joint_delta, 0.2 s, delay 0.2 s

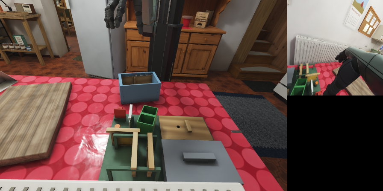R joints -30 6 137 -11 -89 28, 527 246 441, 26 29 -92, 96 0 27, 115, tips 19 -13 148, 27 125 149, 5 126 150, -16 126 145. Torso joints 804. Base. Camera 920 657 539, -62 -50 -60, -66 75 5

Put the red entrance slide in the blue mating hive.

B538497392
